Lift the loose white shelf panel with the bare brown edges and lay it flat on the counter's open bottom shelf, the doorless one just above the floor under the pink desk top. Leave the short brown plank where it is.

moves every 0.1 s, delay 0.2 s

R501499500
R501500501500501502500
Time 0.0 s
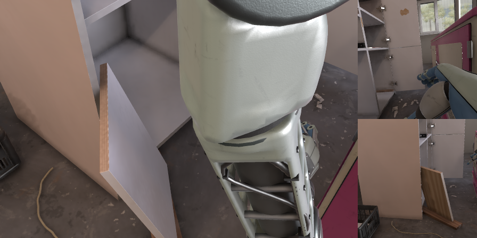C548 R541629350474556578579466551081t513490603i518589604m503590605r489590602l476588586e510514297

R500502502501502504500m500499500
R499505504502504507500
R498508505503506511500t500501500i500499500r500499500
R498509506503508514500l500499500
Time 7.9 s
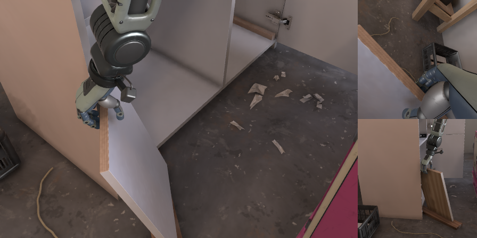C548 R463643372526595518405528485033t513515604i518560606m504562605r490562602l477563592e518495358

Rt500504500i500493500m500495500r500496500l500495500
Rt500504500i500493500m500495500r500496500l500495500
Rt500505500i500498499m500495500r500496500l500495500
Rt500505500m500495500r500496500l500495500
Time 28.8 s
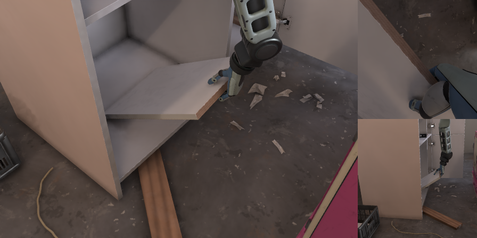C548 R521682438422550537542586471012t510531603i522555605m504556605r490556603l477555591e521537391

R489541509506501509500
R489540509506501508500i497475489e509546501
R489538508505501507500t508533480i504473487r500490496l501496499e512542502
R491534507504500506500e512540499
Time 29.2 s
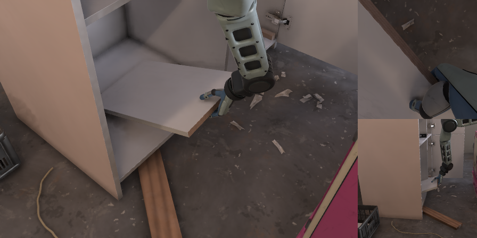C548 R516701442417534543528594480012t509531603i513555604m503556605r490556603l477556592e521563389

R492530506503500506500i499475488r500491497l500496499e511536498
R494527505503500505500
R495524504503500504500
R496522503502500504500
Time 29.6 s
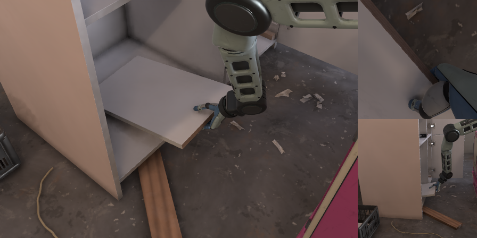C548 R512716445414523546519597486012t510531603i518555605m504556605r489556603l478557591e526582389

R496519503501500504500
R497516502501500503500
R498510502
R499506501500500501500t508533480i499476489r501490496l499495500
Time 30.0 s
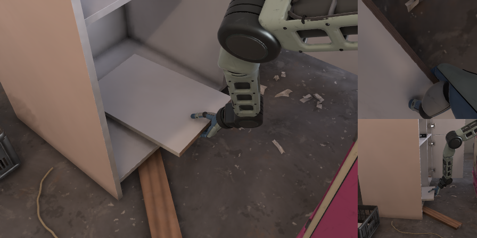C548 R510726447413516547513599491012t510531603i518555605m504556605r490556603l478557591e532595387

hold
R500499500498499499500
Ri501474488l499494499
hold
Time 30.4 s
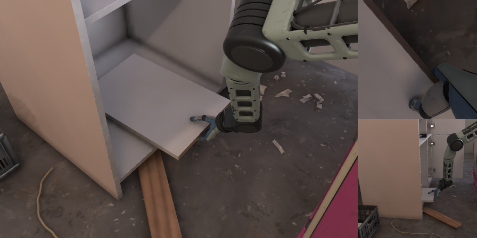C548 R509729447413514547511599492012t510531603i515555605m504556605r490556602l477557592e535600386

R500498499498500499500
R500498500497500499500t508533480i498477489m499487494r500491496l499494499
R499499499497500499500
R498500498e501499502
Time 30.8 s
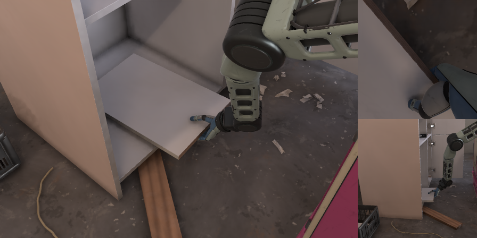C548 R509729447413515547513599491012t512531603i520555605m504556605r490556602l477557592e534600386

R497502495t510533480i503474488m501488495e502501501
R496505494498500500500e502504499
R495506494499500500500t505519492i502486495m501494498r500496499l501497500e502506498
R496504495t499500500i498499499m499500500r499500500l499500500
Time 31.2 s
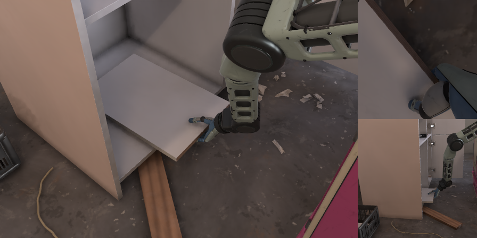C548 R508731446413516547513599491012t511531603i516554605m502555605r489556602l476557592e535600386

R498502496499500500500t498499500i496502500m499502500r500502500l499501500
Rt499498500i497503500m499503500r500503500l499503500
Rt499498499i498504500m500504500r500504500l500504500
Rt500490500i499508500m500508500r500508500l500508500
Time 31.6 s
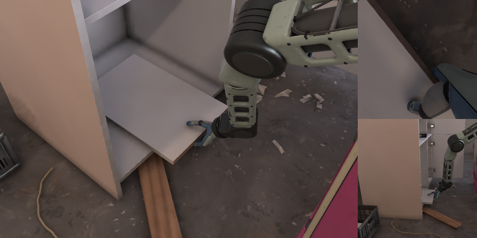C548 R507733444413515547513599492017t511527604i514556605m501557605r489557602l476558592e535603385

Rt501486500i502508500m501506500r500506500l501507500
Rt502489501i503504500m502504500
R502499499t502495501i504501501
R505499496499501499500
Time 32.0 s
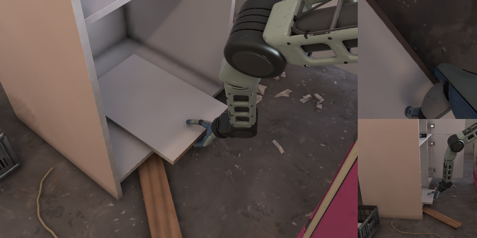C548 R507733444413516547513599491035t511517604i514564605m502564605r489565602l476566592e535602385

R509498491498503497500
R515498486497504496500i501500500
R520498483496505494500e490488498
R520496483495506493500e489484499
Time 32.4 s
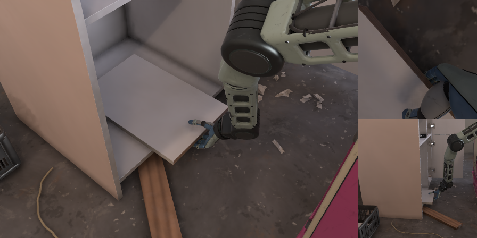C548 R510733441415519549516598489038t512514604i517564606m503565605r489565602l477567592e534601384

R516493487494506491500r501500500e488480500
R511489492493506488500e488474504
R506485497493505488500
R501485502493504489500
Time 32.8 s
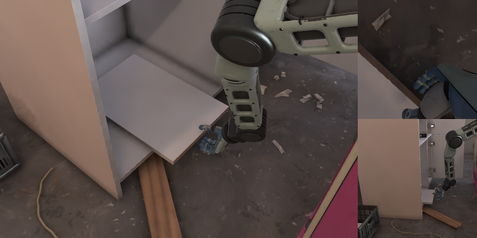C548 R518732435423534554526594479038t512514604i517565605m503565605r489565602l477567592e529594383

R497488505494503491500
R492492508496501494500
R489495510
R487498512
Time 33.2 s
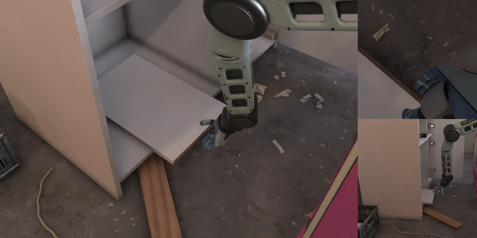C548 R518727436432549554539587469038t512514604i517565605m503565605r490565602l477567592e525582387

R485499513
R482498515500501500500e508499512
R481498515m500499501
R481499515
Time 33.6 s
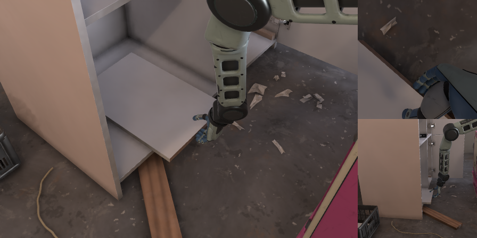C548 R513726441433551553540586468038t512514604i517565605m503565605r490565602l477567592e527580390

R481499515
R482499515
R482499514
R483499514
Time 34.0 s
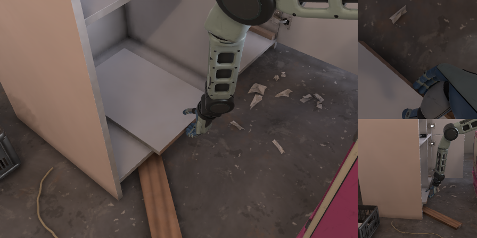C548 R505726447433551554540586468038t512514604i517565605m503565605r490565602l477567592e530581395

R486499512
R490499509
R494499506
hold
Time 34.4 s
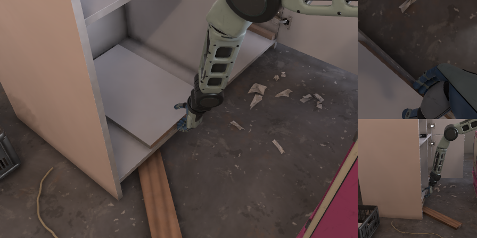C548 R498726452433551554540586468038t512514604i517565605m503565605r490565602l477567592e535582399

hold
hold
R502497497t500495500i500505500m501505500r500505500l500505500
R506495494t500496500i500504500m501504500r500504500l500504500
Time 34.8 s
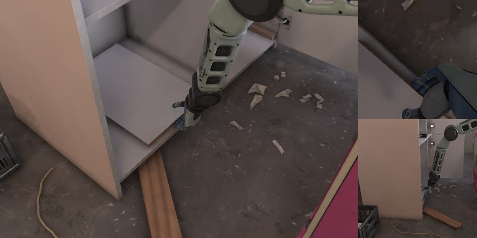C548 R497726453433551554540586468038t512514604i517565605m503565606r490565602l477567592e536583401

R512491490499500500500t500489500i500510500m500511500r500511500l501507499
R517486487499500499500t500497500i500503500m500503500r500503500l500502500e489480497
R521479485499500498500t500490500i500509500m499509500r500509500l500508498e487472497
R525473484497500497500t500496500i500504500m500503500r500503500l500504499e488466499
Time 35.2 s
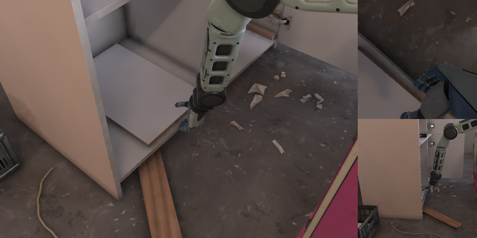C548 R501724450433552553540586468053t512507605i517572606m504573606r490573602l477574592e533580399

R524468484496500496500t500489500i500511500m500511500r500511500l500509496e492461503
R524467486496500495500t500487498i500510499m500513499r500513500l500508496e496459506
R522469488496501495500i500510498e499462507
R518473489496501496500l499506497e501468507
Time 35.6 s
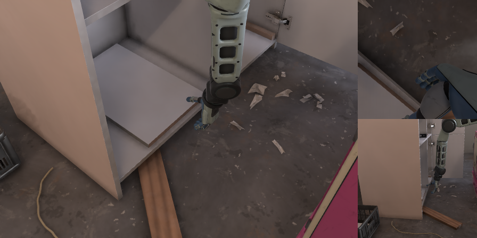C548 R512712443436557551545582464072t512497605i518582606m504581606r490582603l477581589e528565398

R513480492497500497500e502477506
R508488495e502486504
R504494498
hold
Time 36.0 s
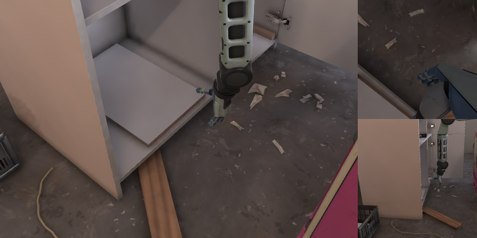C548 R519702439440563549549578460081t512489603i518589604m503590605r490590602l477587586e528551400

hold
hold
hold
hold
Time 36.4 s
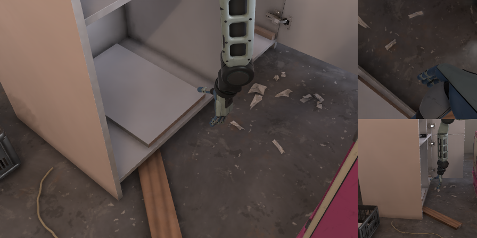C548 R519701439440563549549578460081t512489603i518589604m503590605r490590602l476588586e528550401

R500499500
hold
hold
hold
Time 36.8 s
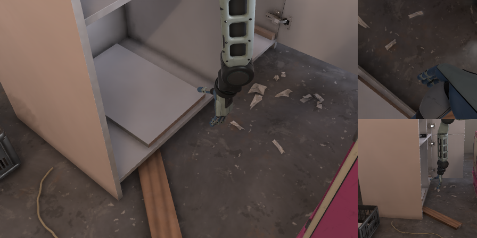C548 R519701439440563549549578460081t512489603i518589604m503590605r490590602l476588586e528550401

R500499500
done
